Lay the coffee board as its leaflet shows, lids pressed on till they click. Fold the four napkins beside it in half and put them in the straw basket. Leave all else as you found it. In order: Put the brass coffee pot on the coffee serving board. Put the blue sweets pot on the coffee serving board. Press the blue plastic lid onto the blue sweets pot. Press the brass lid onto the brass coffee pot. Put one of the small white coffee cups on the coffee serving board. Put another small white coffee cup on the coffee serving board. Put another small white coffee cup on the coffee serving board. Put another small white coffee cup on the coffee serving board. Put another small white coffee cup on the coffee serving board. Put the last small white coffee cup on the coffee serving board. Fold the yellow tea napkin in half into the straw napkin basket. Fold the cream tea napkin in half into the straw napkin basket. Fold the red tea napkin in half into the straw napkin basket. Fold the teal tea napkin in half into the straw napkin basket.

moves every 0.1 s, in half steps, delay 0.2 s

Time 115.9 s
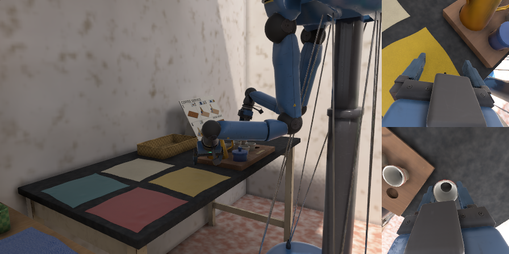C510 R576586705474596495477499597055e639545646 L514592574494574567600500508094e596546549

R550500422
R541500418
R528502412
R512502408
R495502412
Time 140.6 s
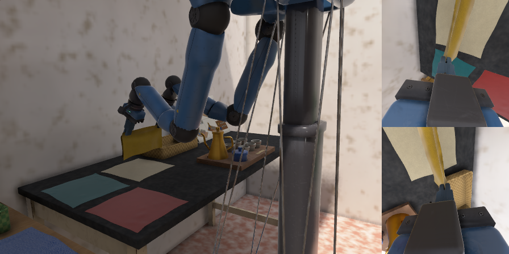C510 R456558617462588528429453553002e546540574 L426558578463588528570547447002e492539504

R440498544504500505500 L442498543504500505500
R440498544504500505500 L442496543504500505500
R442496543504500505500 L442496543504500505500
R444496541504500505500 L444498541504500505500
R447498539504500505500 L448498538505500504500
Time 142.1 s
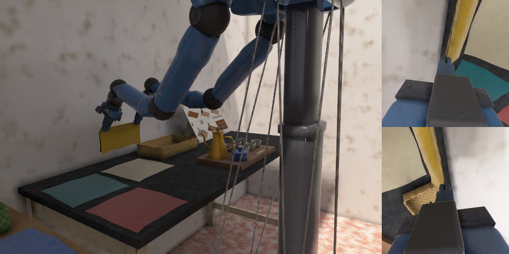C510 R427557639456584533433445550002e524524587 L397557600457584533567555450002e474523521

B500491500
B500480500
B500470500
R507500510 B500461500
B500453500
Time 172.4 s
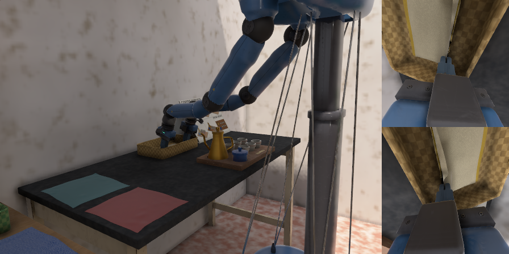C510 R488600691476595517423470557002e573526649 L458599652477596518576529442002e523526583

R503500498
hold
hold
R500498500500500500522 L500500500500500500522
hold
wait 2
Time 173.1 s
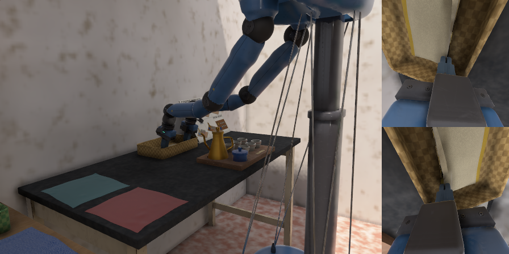C510 R488599691476596517423471557002e573526649 L459599652478596517576528442002e523525583

hold
R500500500
hold
hold
R502494499499500498500 L502494499
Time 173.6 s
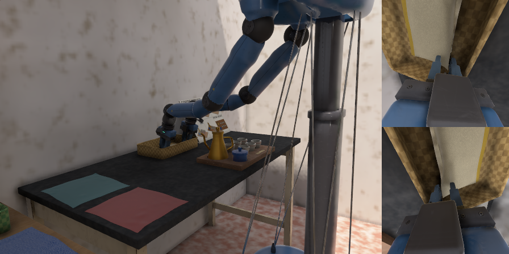C510 R488599691477596517423471557024e573526649 L459599652478596517576528442024e523525583

R502486499 L502486499
R502476499 L502476499499500498500
R503470498499500498500 L503468498498500497500
R503464498498500497500 L503464498
R505460496498500497504 L505462496498500497504
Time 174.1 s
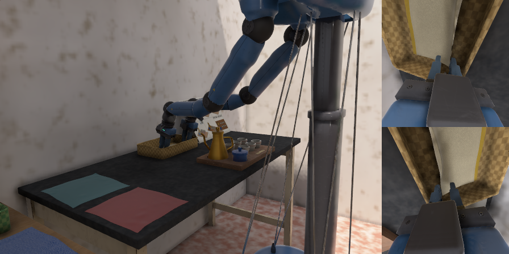C510 R489596691477596516423472557024e574526649 L459595652478596516577527442024e524526583

R508458494496500495500 L508458494496500495500
R511456492495500494514 L511454492495500494514
R521452485492500489500 L523454483492500489500
R534456475488500484519 L532456476488500484519
R542468466486500481500 L542468469486500481500
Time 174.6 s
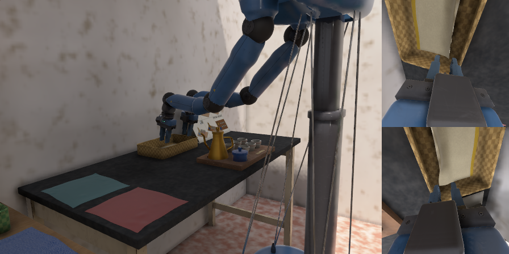C510 R491584689482598512422478558035e574527649 L461584650483598513578521441035e524526582

R545480464486500481503 L547480466486500481503
R537488473488500484500 L539490472488500484500
R524494482492500489500 L523494481492500489500
R511498492 L511496492
hold
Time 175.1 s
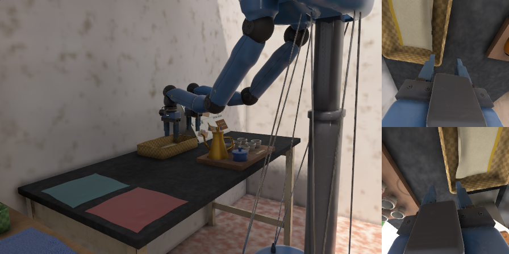C510 R501577681497600501420497560050e575527648 L472577642498600501580502439050e525527581

hold
L500500500
hold
B500504500
B499510500
B498517500
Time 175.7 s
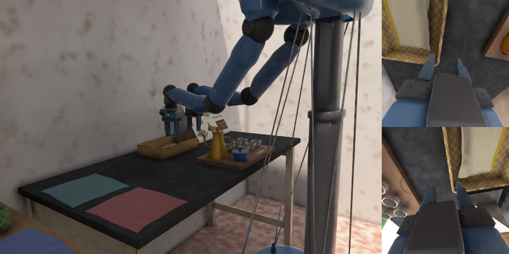C510 R502577681499600500420499560050e575528648 L473577642500600500580500439050e525527581

B497523500
B497529500
B496535500
B496541500
L499500498 B496545500
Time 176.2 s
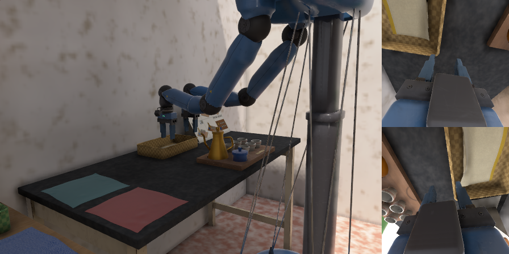C510 R496577670498600500420499560050e570528640 L467577631500600500580501439050e520527573

B495549500
B494553500
B494556500
B494558500
B494559500
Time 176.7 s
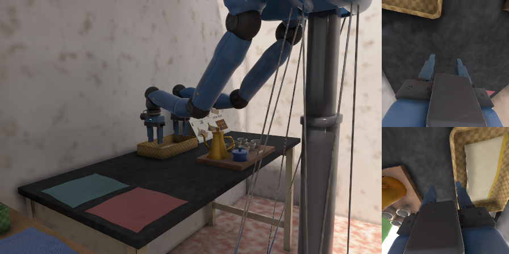C510 R482577647499600500420499560050e557528617 L452577608500600500580500439050e506527550

B494560500
B494560500
B494559500
B494558500
B494555500
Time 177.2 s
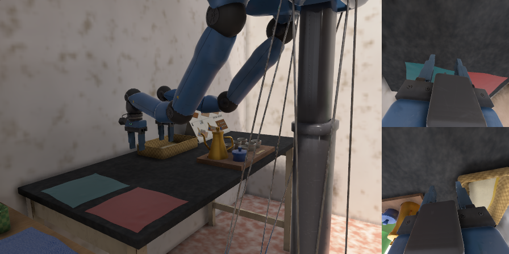C510 R464577618499600500420499560050e540528588 L435577579500600501580500439050e489527521

B494552500
B495548500
B495544500
B496539500
B497534500
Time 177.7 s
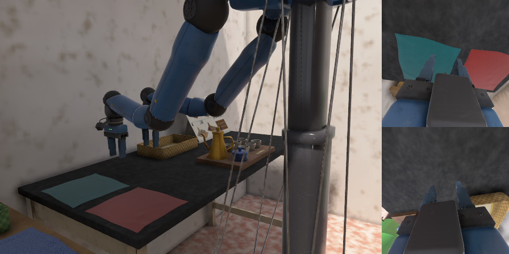C510 R449577592499600500420499560050e524528562 L420577553500600501580501439050e474527495

B497528500
B497522500
B498516500
B500509500
hold
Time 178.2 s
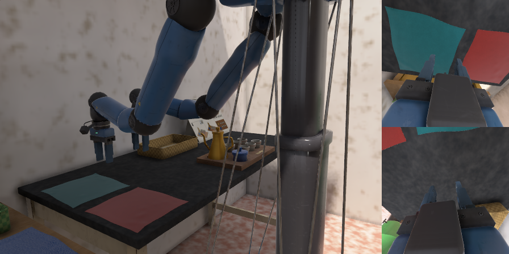C510 R441577578499600500420499560050e515528547 L412577539500600501580500439050e465527480

hold
hold
hold
hold
hold
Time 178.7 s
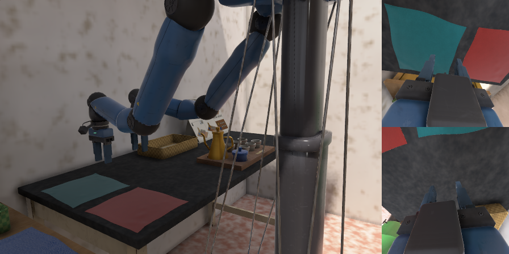C510 R441577578499600500420499560050e514528545 L411577539500600500580500439050e463527478

hold
hold
hold
hold
hold
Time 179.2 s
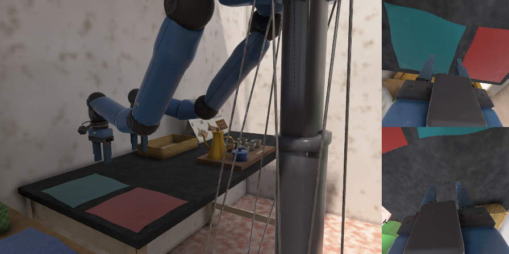C510 R440577577499600500420499560050e514528545 L411577538500600501580501440050e463527478

hold
hold
hold
R504502492 L504502492
R509506481 L509506481
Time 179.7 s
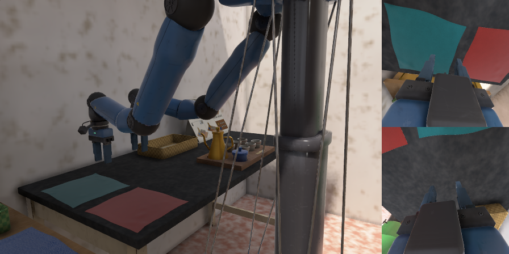C510 R440577577499600500420499560050e514528545 L411577538500600501580501439050e463527478

R515510464 L515510464
R520514450 L522514449
R524518445 L524518442
R524518442 L524520442
R526520441500498500500 L526520441500498500500
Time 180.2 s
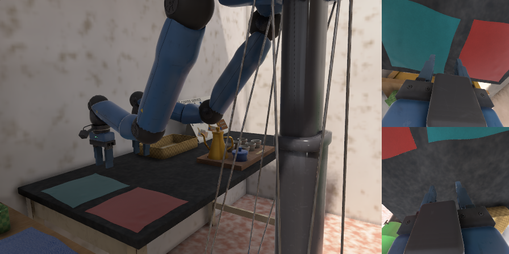C510 R444580569498600500420499560050e518531541 L415580530500600501580501439050e468532472

R524520442 L526518441
R524520442 L524518442
R524520442 L524520442
R524518442 L526520441
R524518442 L525520439
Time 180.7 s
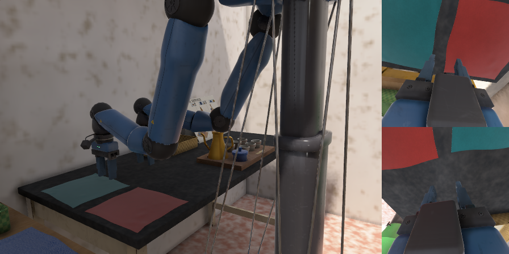C510 R451586552498600500419498559050e527538533 L422585513499600501580501440050e477541459

R526520441 L526520441
R526520441 L524518442
R524518442 L524518442
R524520442499498498500 L524520442499498498500
R524520442 L526520441
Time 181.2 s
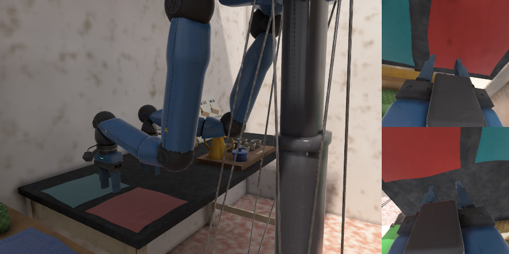C510 R458591536498600500419498559050e536542526 L428591497499600501580501440050e488545446

R524520442 L524520442
R522522446 L524524445
R521528455 L522528452
R513536473 L513534471
R504540489 L504538489
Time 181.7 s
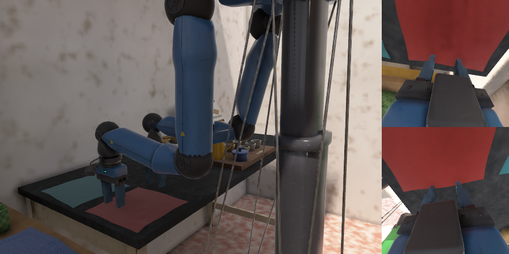C510 R464597520499600500419499558050e544544522 L435597481500600501581500441050e500547436

R499532498 L500534497
R498522501 L498524501
R500512500 L500514500
R502506499 L500506500
hold
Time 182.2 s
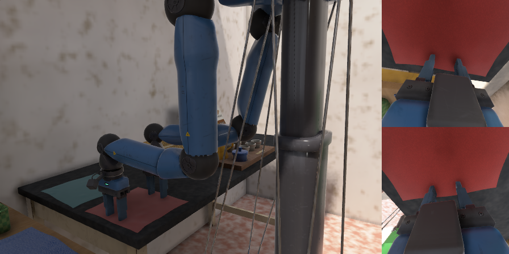C510 R465605518499600500419499558050e545545522 L436605478500600500581500441050e503547434

R500506500 L500504500500500500500
hold
hold
R500506500501500502490 L500504500500500500490
R500506500501500502490 L500504500500500500490
R502506499500500500490 L500504500500500500490
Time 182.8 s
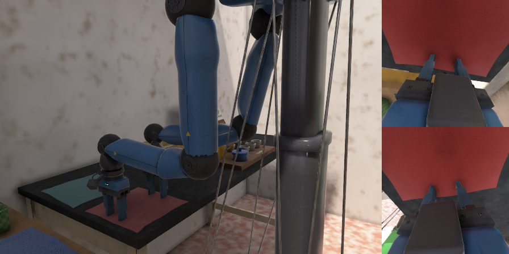C510 R465605518499600500419499558050e545544522 L436605478500600500581500441050e503547434

hold
R498506501
R498506501500500503503
R498506501500500503493 L500504500502500499493
R500506500500500500490
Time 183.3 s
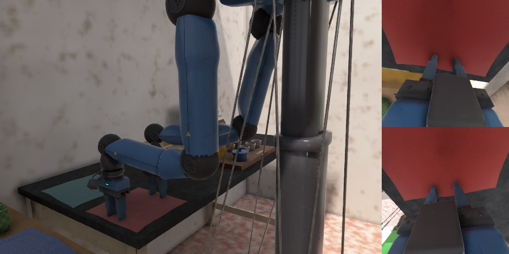C510 R465605518499600500419499558041e545545521 L437605478500600500581500441041e503547434

R500506500500500500490
R500506500500500500490 L498504501500500500504
hold
hold
R498506501501500502493 L498504501500500500492
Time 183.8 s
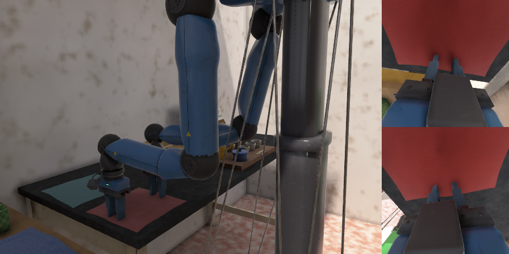C510 R465605518499600500419499558034e545545521 L437605478500600500581500441034e503547434

hold
hold
hold
R497506502498500501492 L498504501502500499493
hold
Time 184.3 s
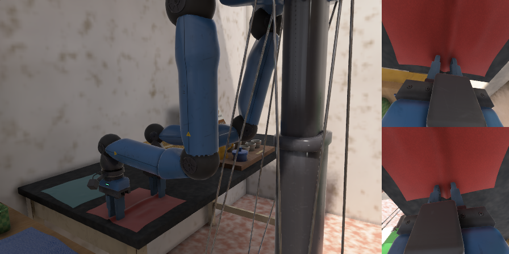C510 R465605518499600500419499558028e545545521 L437605478500600500581500441027e503547434

hold
R500506503501500502492 L498504501500500500492
hold
hold
R501506502502498499494 L500504500500500500494
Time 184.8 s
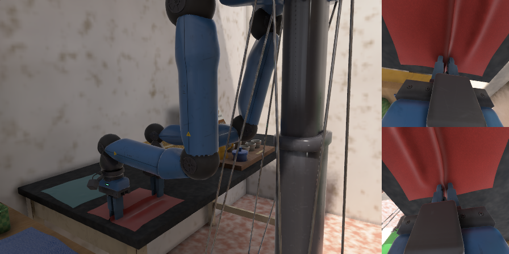C510 R465605518498600500419499559013e546545522 L436605478500600500581500441013e503547434

R501506502502498499494 L500504500500500500494
R500506500499500498504 L500504500500500500504
hold
R501506502500500500495 L500504500500500500495
hold
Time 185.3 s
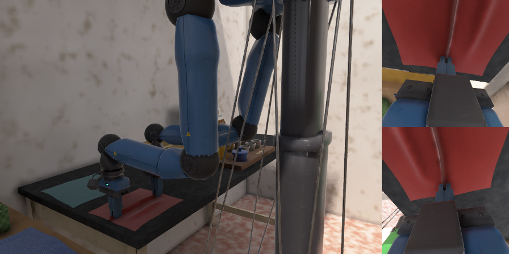C510 R465605518498600500419499558005e545545522 L436605478500600500581501441004e503547434

hold
hold
hold
hold
hold
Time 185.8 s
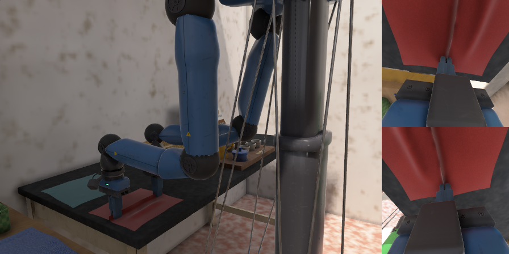C510 R465605518498600500419499558002e546545522 L436605478499600500581501441002e503547434

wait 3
R501500502 L500498500
R501492502 L500490500
R500476500501500502500 L500476500501500502500
R502464499502500503500 L500464500502500503500
R502458499502500503500 L500458500502500503500
R502456499504500502500 L502456499502500503500
R500456500504500502500 L500456500502500503500
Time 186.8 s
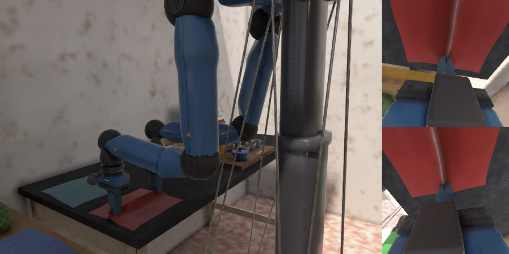C510 R465601518497600501419497558002e547545521 L436601478498600501581502441002e504547433

R500458503502500503500 L498456501502500503500
R498458504502500503500 L497456502502500503500
R496458505502500503500 L498458504502500503500
R495456506505500506500 L493456508505500506500
R491456512508500511500 L489454513507500510500
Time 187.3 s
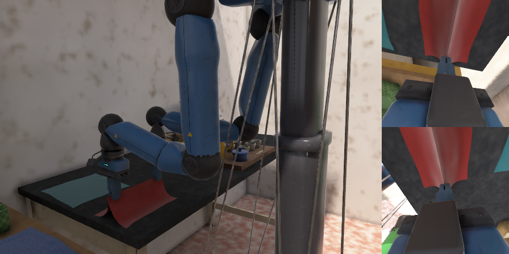C510 R465589518494600503419493558002e547545521 L436588478495600504581506441002e505547433

R489456516509500513500 L489456516509500513500
R489456518509502513500 L486458518509500513500
R485458521509502513500 L484458522509502513500
R482460526511500514500 L480460527511502514500
R477462537509500513500 L477462537509500513500
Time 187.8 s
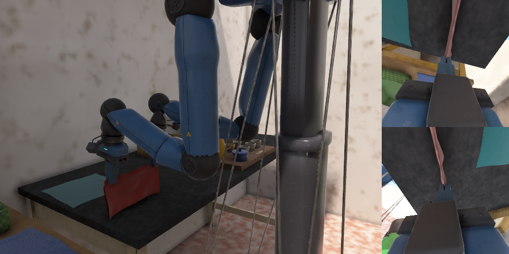C510 R462576522484598510420481558002e547545521 L433576482486598511579518442002e504547433

R474464546508502511500 L473464545508500511500
R470468554509502508500 L470470554507500510500
R468476561508500507500 L468476561506502508500
R467480564506500508500 L466478562505502506500
R467480564506500508500 L466480562506500508500
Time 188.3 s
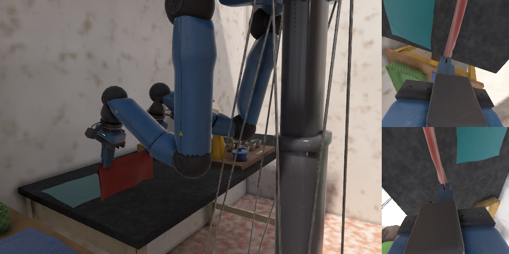C510 R456566533474595519424468556002e544544522 L427566493475595519576532443002e498547438

R469480563506500508500 L467480564506500508500
R468480561506502508500 L467480564506500508500
R466482562506502508500 L465482561506500508500
R464482562506500508500 L464484562506500508500
R463486562505500506500 L463486562505500506500
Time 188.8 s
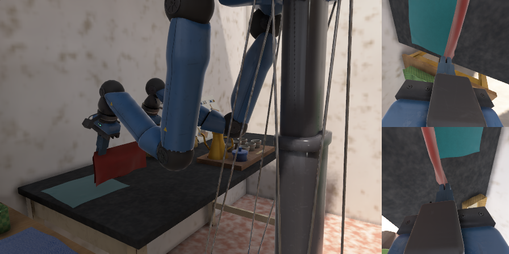C510 R447560550467592523427460555002e537542526 L418560511469592524573539445002e487545449

R463488562505500506500 L462488560505500506500
R461490561505500506500 L460490560505500506500
R460494560505500504500 L460492560504500505500
R460494557505500504500 L458494558504500505500
R458494558504500505500 L458496558504500505500
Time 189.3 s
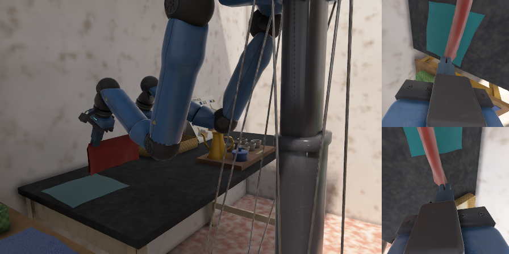C510 R436557568462588527429453553002e529539532 L407557528463589528571546447002e478541460

R458496558504500505500 L458496558504500505500
R458496558504500505500 L458496558504502505500
R458496558504500505500 L458496558504502505500
R458496558504500505500 L457496556504500505500
R462496556504500505500 L459496555504500505500
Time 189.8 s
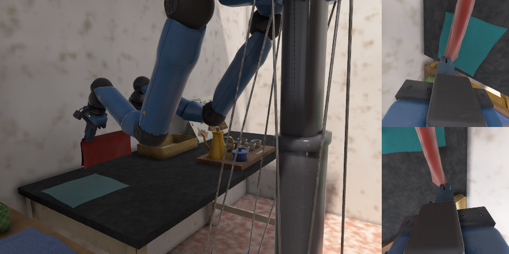C510 R425556584459586530431449551002e519533540 L395556545460586530569550448002e469533471

R462496550504500505500 L462496553504500505500
R473496537 L471496539
R485496523502500503500 L484498522502500503500
R494496509 L494498509
R498496501
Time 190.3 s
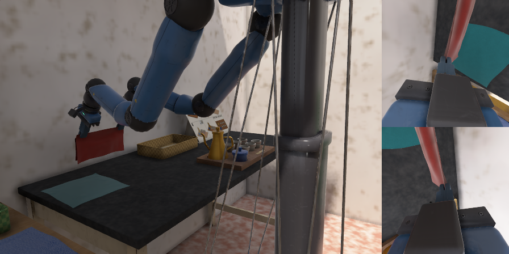C510 R414555599456584532432445550002e511525547 L385555559457584532567554449002e461524481

hold
hold
hold
hold
R500500500
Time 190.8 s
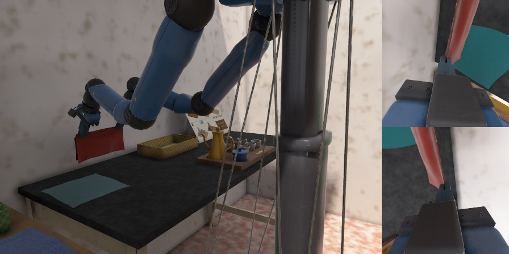C510 R413555600455583533433444549002e510524548 L384555561456583533566555449002e461523482

hold
hold
hold
R500500500
L500500500
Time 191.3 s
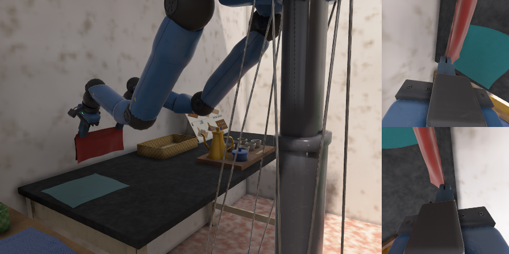C510 R413555600455583533433444549002e510524548 L384555561456584533566555449002e461523482

hold
hold
hold
hold
hold
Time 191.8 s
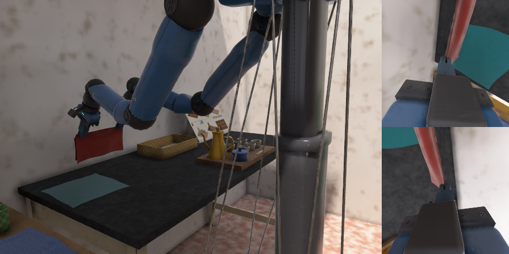C510 R413555600455583533433444549002e510524548 L384555561456584533566555449002e461523482

hold
hold
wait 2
B500497500
B501491500
B502482500
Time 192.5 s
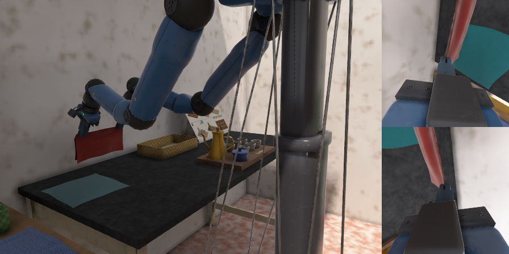C510 R413555600455583533433444549002e510524548 L384555561456584533566555449002e461523482

B503473500
B504465500
B504458500
B505452500
B506447500
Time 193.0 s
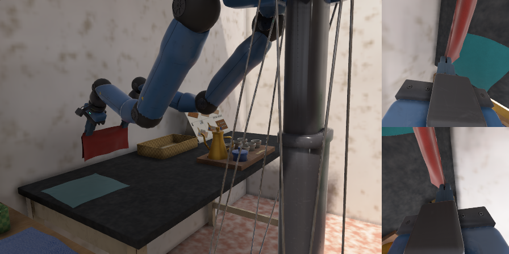C510 R419555609455583533433444549002e516524557 L389555570456584533566555449002e466523492

B506442500
B506438500
B507436500
B507434500
B507433500
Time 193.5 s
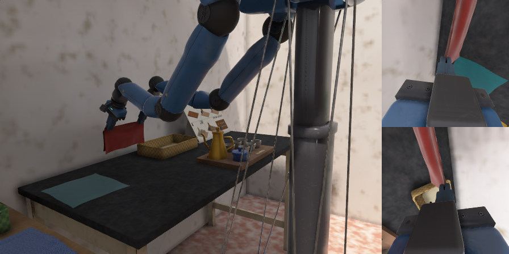C510 R435555636455583533433444549002e532524584 L405555596456584533566555449002e482523518

B507433500
B507435500
B507438500
B506442500
B506446500
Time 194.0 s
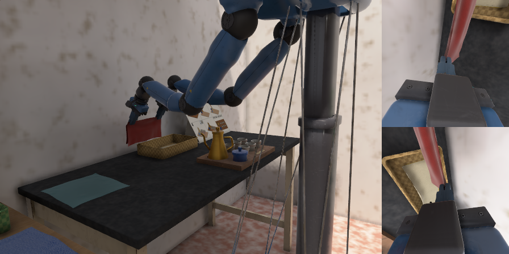C510 R454555668455583533433444549002e551524616 L425555629456584533566555449002e501523550

B505451500
B504458500
B504465500
B503472500
L496500495502500499500 B502480500
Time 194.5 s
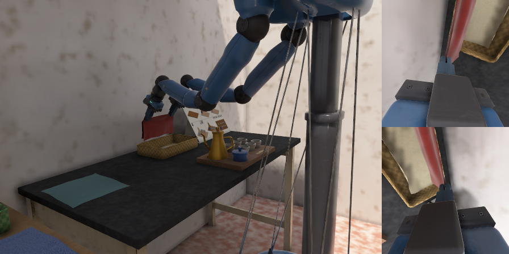C510 R469555694455583533433444549002e566524641 L440555655456584533566555449002e516523575

B501488500
hold
hold
B500500500
hold
